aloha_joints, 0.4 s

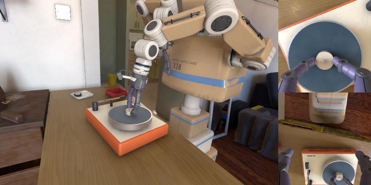R joints 144 -2 -99 100 -67 48 108, 286 -28 231, 0 0 -100, 0 100 0, 126, tips 0 -74 146, 0 74 147. L joints 123 -6 -125 76 -54 26 -112, 490 54 99, 20 -6 -98, -29 -96 0, 29, tips 0 24 146, 0 -22 146. Torso joints 399. Base. Camera 794 511 356, -57 -76 -32, -81 58 5
[2.138, -0.099, -2.176, 1.318, -0.950, 0.457, -1.950, 0.23, 0.000, 0.024, 0.146, 0.000, -0.022, 0.146, 2.522, -0.036, -1.725, 1.752, -1.172, 0.840, 1.892, 1.00, 0.000, -0.074, 0.146, 0.000, 0.074, 0.147, 0.399, 0.000, 0.000, 0.000]

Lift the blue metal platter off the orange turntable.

[2.166, -0.098, -2.168, 1.310, -0.963, 0.485, -1.956, 0.00, 0.000, -0.002, 0.135, 0.000, 0.015, 0.128, 2.520, -0.035, -1.724, 1.753, -1.171, 0.838, 1.893, 1.00, 0.000, -0.074, 0.146, 0.000, 0.074, 0.147, 0.400, 0.000, 0.000, 0.000]
